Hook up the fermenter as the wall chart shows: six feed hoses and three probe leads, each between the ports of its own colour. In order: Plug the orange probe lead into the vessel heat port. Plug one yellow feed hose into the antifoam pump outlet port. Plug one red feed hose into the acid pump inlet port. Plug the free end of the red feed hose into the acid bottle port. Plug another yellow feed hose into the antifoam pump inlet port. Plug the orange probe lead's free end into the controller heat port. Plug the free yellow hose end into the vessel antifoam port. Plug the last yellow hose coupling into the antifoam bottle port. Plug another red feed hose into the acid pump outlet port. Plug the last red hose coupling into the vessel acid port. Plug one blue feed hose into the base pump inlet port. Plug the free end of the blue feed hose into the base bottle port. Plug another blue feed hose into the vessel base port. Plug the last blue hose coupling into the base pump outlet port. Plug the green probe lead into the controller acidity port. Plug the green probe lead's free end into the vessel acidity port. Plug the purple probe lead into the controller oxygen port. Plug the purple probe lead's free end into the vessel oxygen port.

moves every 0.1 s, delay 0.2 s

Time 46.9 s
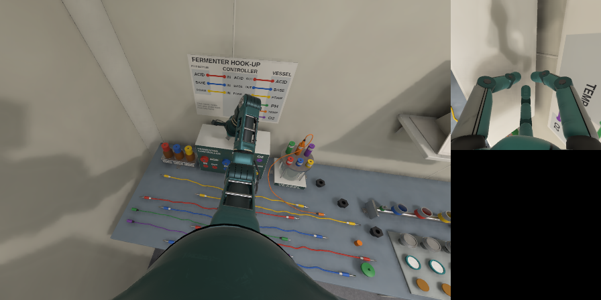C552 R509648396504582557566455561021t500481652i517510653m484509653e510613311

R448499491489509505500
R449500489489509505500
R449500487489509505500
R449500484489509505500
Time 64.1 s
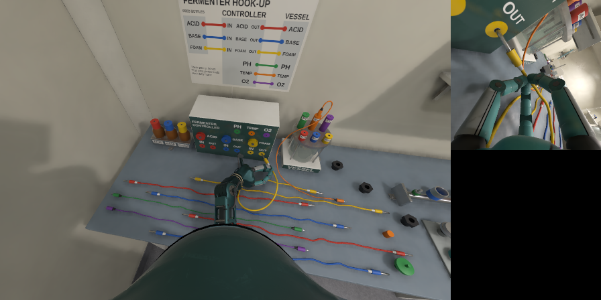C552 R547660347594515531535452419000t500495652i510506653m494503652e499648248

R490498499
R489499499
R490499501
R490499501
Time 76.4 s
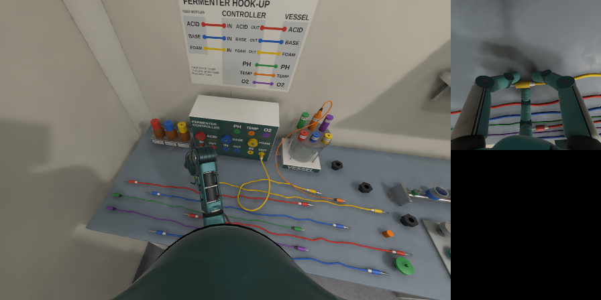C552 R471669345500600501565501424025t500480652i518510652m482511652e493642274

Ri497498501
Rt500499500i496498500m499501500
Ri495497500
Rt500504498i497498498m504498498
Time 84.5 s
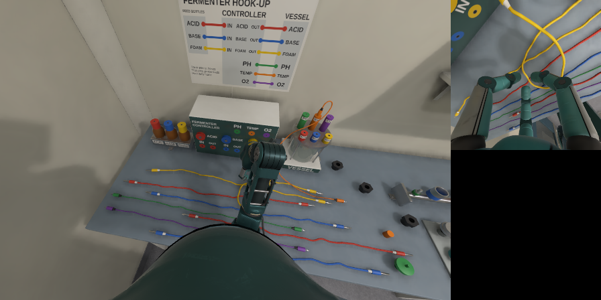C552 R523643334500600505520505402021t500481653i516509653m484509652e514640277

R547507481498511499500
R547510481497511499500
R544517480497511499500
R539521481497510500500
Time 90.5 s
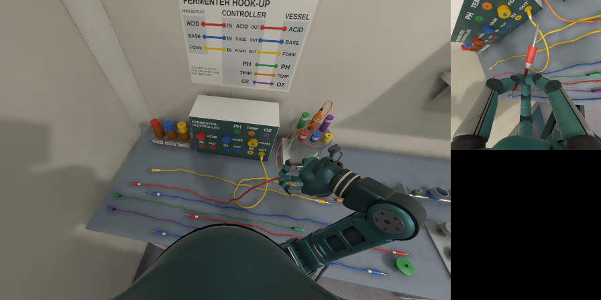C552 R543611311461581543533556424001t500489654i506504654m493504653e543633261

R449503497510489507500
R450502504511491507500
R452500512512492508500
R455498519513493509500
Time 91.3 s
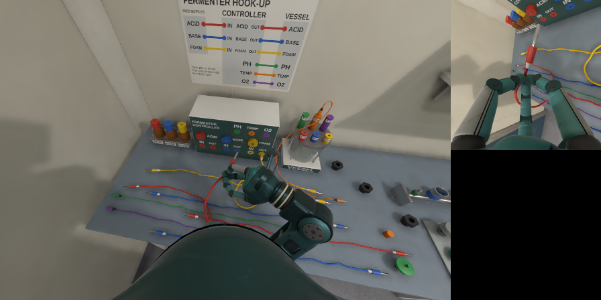C552 R499610313431552551536585462001t500489654i506503653m492504653e511646253

R477520541506502506500
R479526540504503504500
R480531537503503502500
R479535534501503500500
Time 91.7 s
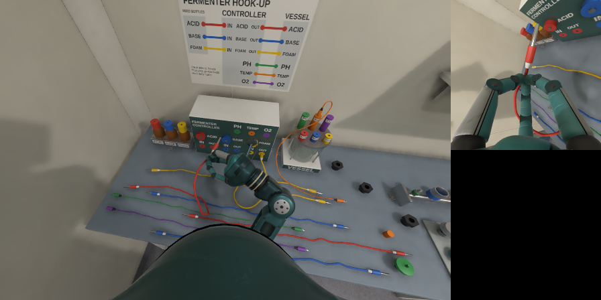C552 R487615331425536556526593474001t500489654i506503653m493504653e503647249

R479538530500503499500m526485479
R479540527499503498500
R479543523498503498500
R480544519498502497500
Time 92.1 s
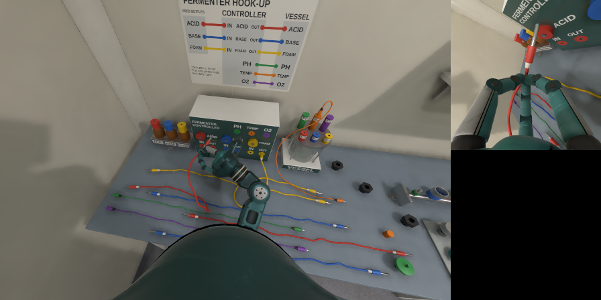C552 R477629346427534559524594475001t500489654i506503653m493504653e501648249

R480545515497502496500
R481544512497502496500
R484539508497501496500
R488530504497501497500
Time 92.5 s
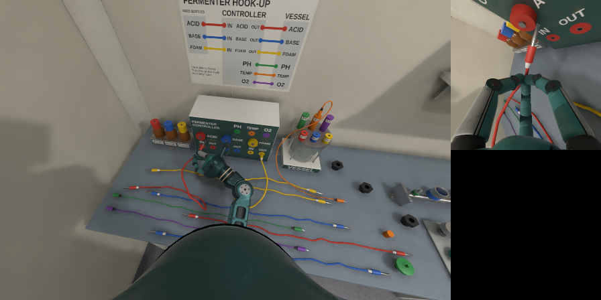C552 R468648354430539560527592471001t500489654i506503653m493504653e500647250

R494517502
R498505500500500499500
hold
hold
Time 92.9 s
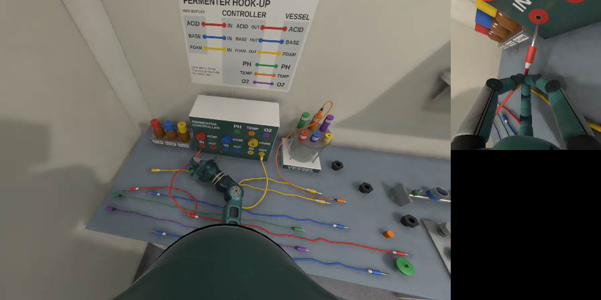C552 R463662357432544559530590468001t500489654i506503653m493504653e500647251

hold
R504498502
R507497504
R505498503
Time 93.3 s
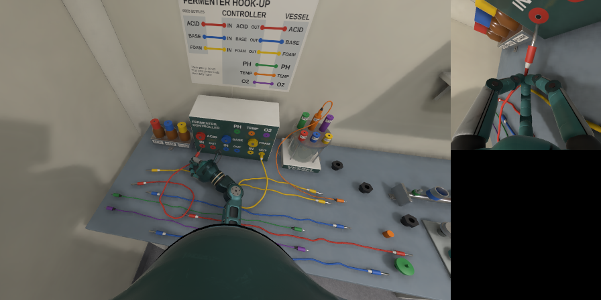C552 R463662357433544559530590468001t500489654i506503653m493504653e500647251

hold
R499501502
R497502503
R497503504
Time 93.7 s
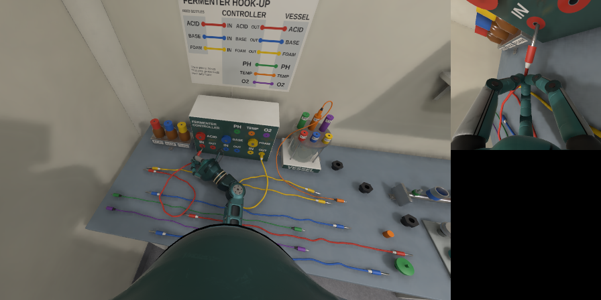C552 R464661358433544559530590468001t500489654i506503653m493504653e500647252

R497503504
R497502505
R497502505
R497503504
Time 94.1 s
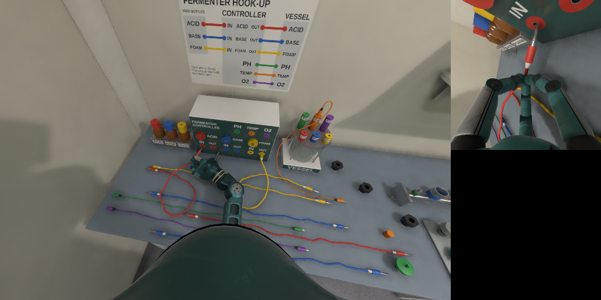C552 R463662359433544559530590468001t500489654i506503653m493504653e500647254

R497503504
R500500503
R504497501
R507495498
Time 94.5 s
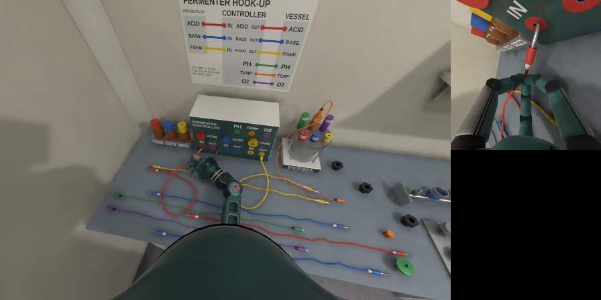C552 R462663361433544559530590468001t500489654i506503653m493504653e500647256

R508495496
R509495497
R509496498
R508496499
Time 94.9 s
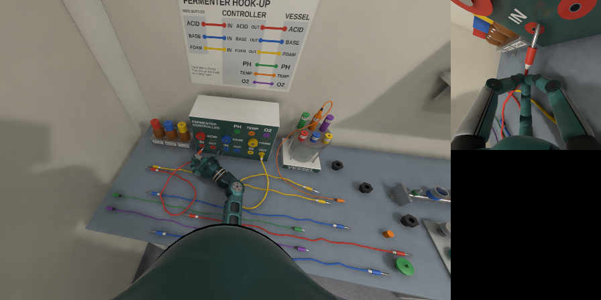C552 R464662361433544559530590468001t500489654i506503653m493504653e501647255

R507496499
R505497500
R502499500
hold
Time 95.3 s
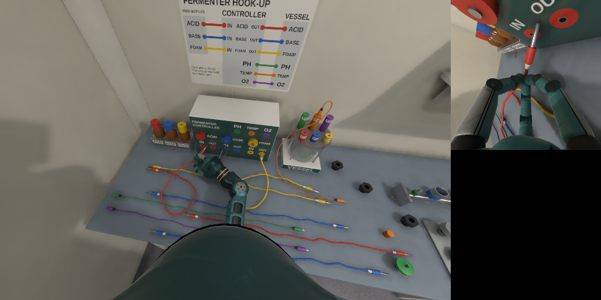C552 R468660360433544559530590468001t500489654i506503653m493504653e501647255

hold
R499500496
R498500492
R498500490
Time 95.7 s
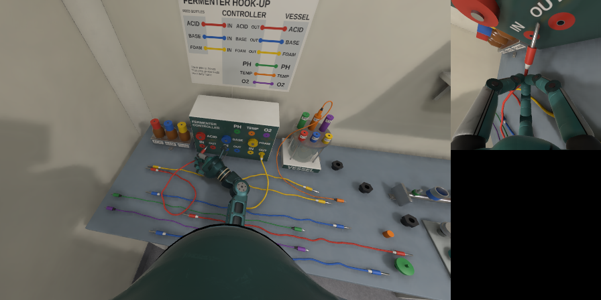C552 R468660360433544560530590468001t500489654i506503653m493504653e501647255

R497500490
R492504495
R487506500
R490505502
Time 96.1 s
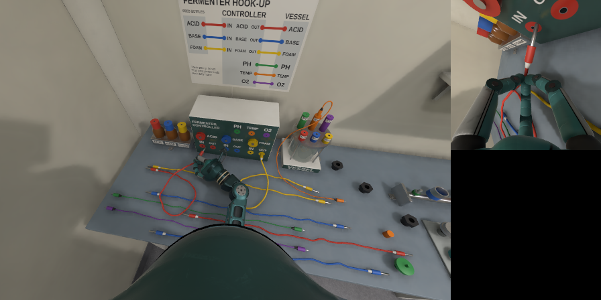C552 R467660356433544560530590468001t500489654i506503653m493504653e500647251

hold
hold
hold
R502499502
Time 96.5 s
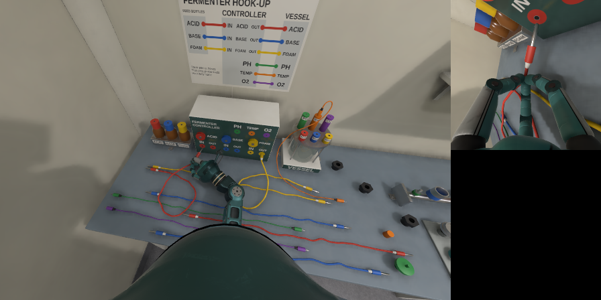C552 R464662356433544559530590468001t500489654i506503653m493504653e500647251

R504499504
hold
hold
R498501502
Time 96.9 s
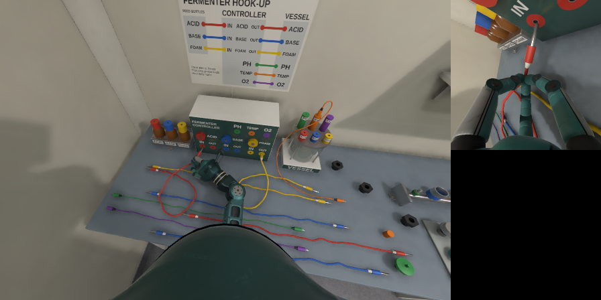C552 R465661357433544559530590468001t500489654i506503653m493504653e500647252

R496503505
R496503506
R497503505
R497503504
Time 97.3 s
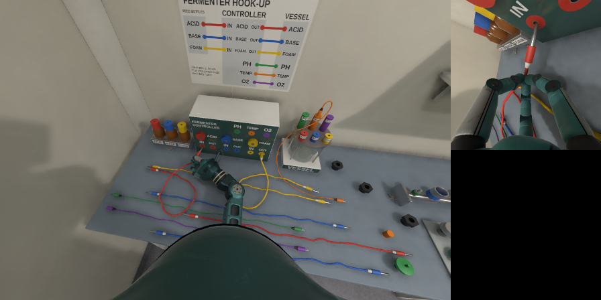C552 R464662359433544559530590468001t500489654i506503653m493504653e500647253

R497503504
R497502504
R497502504
R500500503
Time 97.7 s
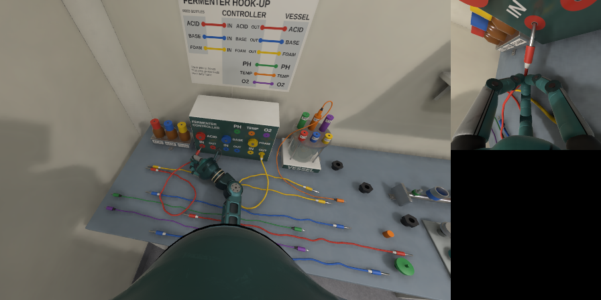C552 R462663361433544560530590468001t500489654i506503653m493504653e500647255

R504498501
R507495498
R509493497
R510494497
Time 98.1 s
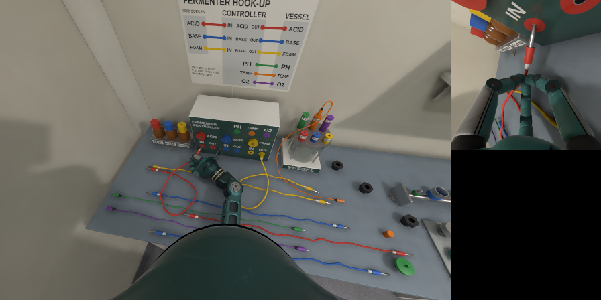C552 R462664361433544559530590468001t500489654i506503653m493504653e500647256

R509495498
R509495500
R509495501
R505497502
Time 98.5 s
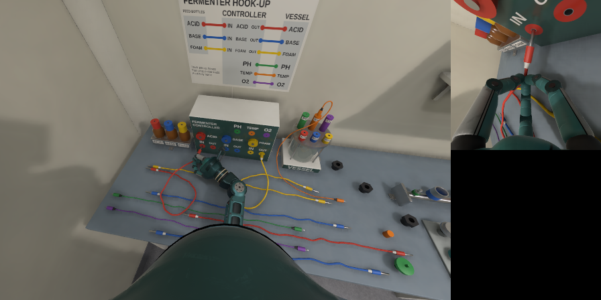C552 R466661360433544559530590468001t500489654i506503653m493504653e501647255

hold
hold
hold
R501500505
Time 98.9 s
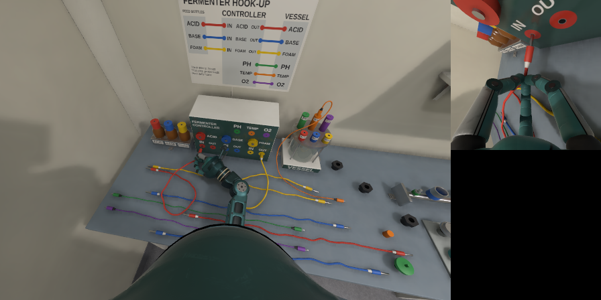C552 R468659360432544559530590468000t500489654i505503653m493504653e501647255

R502500508t500529482i469482472m530483474
R503499510t500529481i468481471m531482473
R505497512m531482472
R506497513502505499500
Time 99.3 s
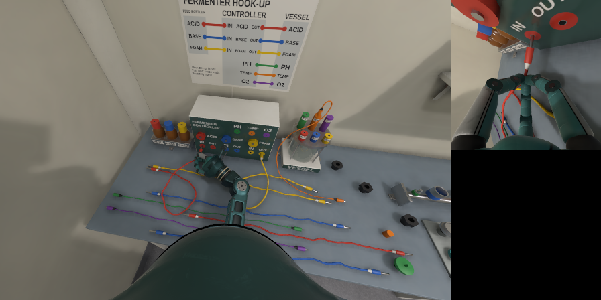C552 R468660361432544559530590468000t500489654i505503653m493504653e501647256

R505498513504509499500i468481470
R503497512506510499500
R504496513506510499500t500529481
R505496514505509499500
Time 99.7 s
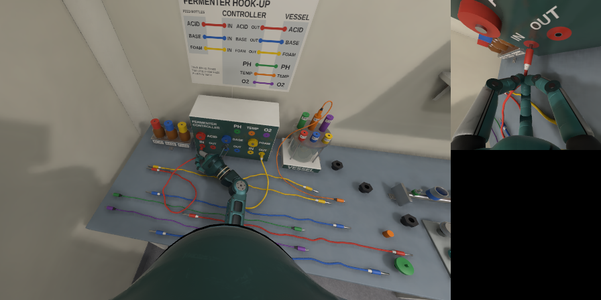C552 R469658364437542565529591469000t500489653i505503653m493504653e501647257

R507495515504508499500
R509496516503506499500
R511497517
R512498518502504500500
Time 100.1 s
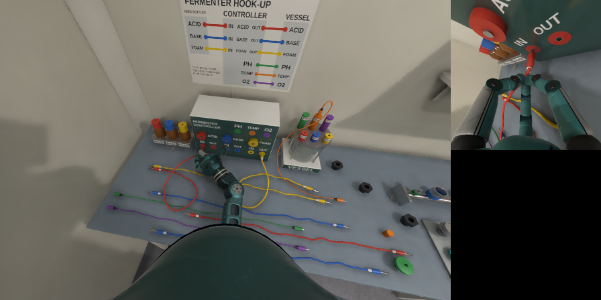C552 R470657366443539572527592472000t500489653i505503653m493504653e501647254

R511499519i468482471
R510499519
R508497517
R508496512
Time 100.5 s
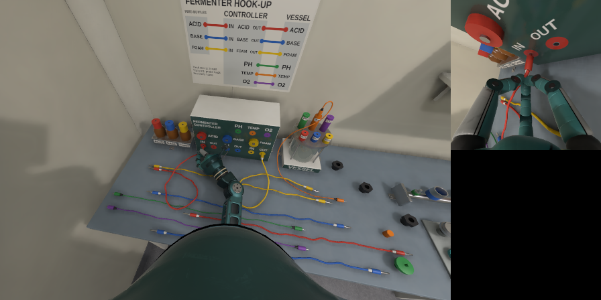C552 R471658368444539573527592472000t500490653i504502652m493504652e501647255

R509494511
Ri470483473
R510495511
hold
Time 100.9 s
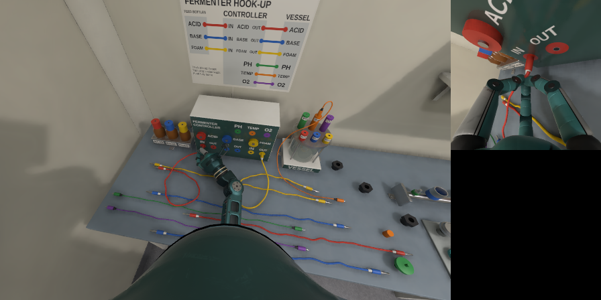C552 R470658369444539573527592472000t500491653i503502651m493504652e501647257

hold
R505497504m530483473
R500499499t500518488i480488482m521488482
R501499499t500502496i499499495m504498495
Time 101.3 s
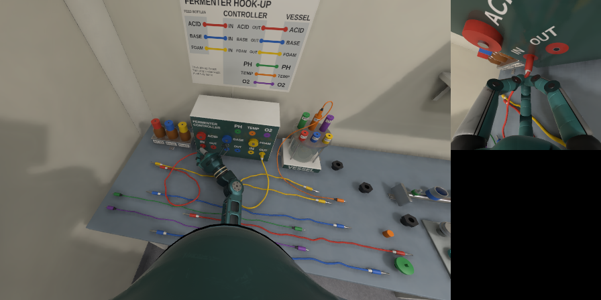C552 R470658369444539573527592472000t500491653i503502651m493504652e501647257

R503498501t500490500i513507501m491505500
R504496499t500488501i515509502m489506501
R505495497t500488502i516509503
R508495494t500494501
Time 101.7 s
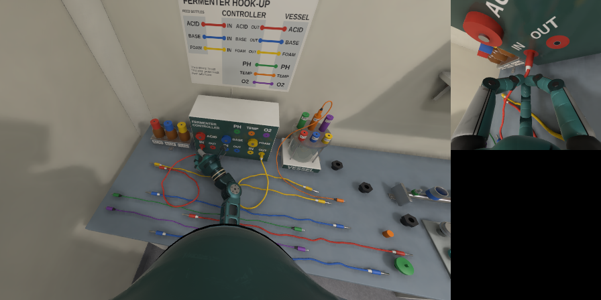C552 R469658366445538574526592472006t500487651i507504650m490506651e500647253

R511493492t500499500i503502500m498501500
R511492490t500501500i499499500
R510493489
R506496493t500501500i498499500
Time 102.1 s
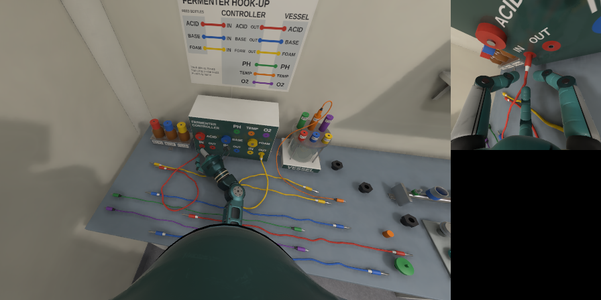C552 R473655363446538575526592472027t500478653i520512652m482510652e500647250

R502498498
R501500500
Rm501500500
R500498500500499499500t500497500i502501500m498501500
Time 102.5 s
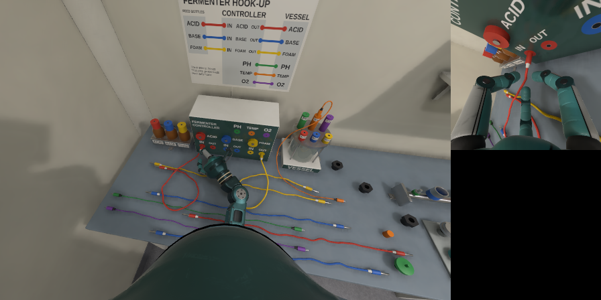C552 R475654361446538575526592472025t500479653i518510652m482511652e500648248

R499489497500496497500
R498480493501493495500i502501500
R494477492500490492500
R489479493499488489500
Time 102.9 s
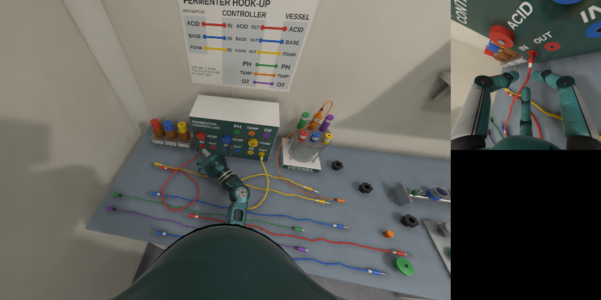C552 R475652360445539574529592473028t500477653i519511652m481511652e500648248

R485485496497488488500
R481490500496488487500
R478493502496487487500
R476495503496487488500
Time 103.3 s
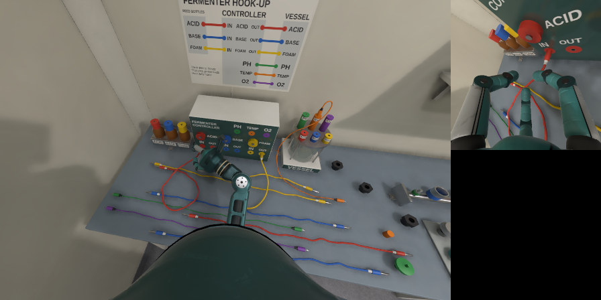C552 R469643357440551562549584478030t500476653i520512652m480512652e501647254

R475497504496488488500
R474498503497488488500
R473499502497487488500
R473500503496488487500
